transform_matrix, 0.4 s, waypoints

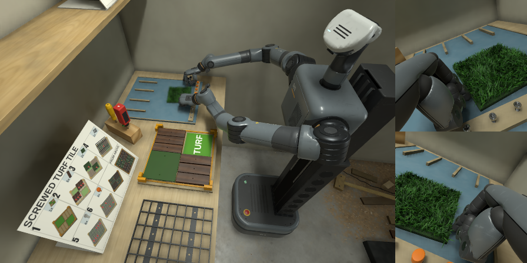R 631 -469 884, 21 30 -93, 98 -3 21, 0, tips 23 44 81, 23 47 124, 6 44 75, -13 40 67. L 622 -289 883, 19 -37 -91, -98 3 -21, 0, tips 23 -44 80, 23 -47 124, 6 -44 75, -13 -40 67. Base. Camera 444 613 1726, 7 -63 -77, -99 -11 0
right matrix: -0.032 0.977 0.209 0.631 0.955 -0.032 0.295 -0.469 0.295 0.209 -0.932 0.884; gripper: 0.000; thumb: 0.023 0.044 0.081; index: 0.023 0.047 0.124; middle: 0.006 0.044 0.075; ring: -0.013 0.040 0.067
left matrix: -0.111 -0.976 0.187 0.622 -0.928 0.034 -0.372 -0.289 0.357 -0.215 -0.909 0.883; gripper: 0.000; thumb: 0.023 -0.044 0.080; index: 0.023 -0.047 0.124; middle: 0.006 -0.044 0.075; ring: -0.013 -0.040 0.067
base: 0.000 0.000 0.000

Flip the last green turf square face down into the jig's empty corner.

right matrix: -0.027 0.977 0.210 0.631 0.954 -0.038 0.299 -0.465 0.300 0.208 -0.931 0.896; index: 0.024 0.048 0.124
left matrix: -0.115 -0.976 0.184 0.620 -0.926 0.038 -0.376 -0.293 0.360 -0.213 -0.908 0.896; thumb: 0.023 -0.045 0.080; index: 0.024 -0.048 0.124
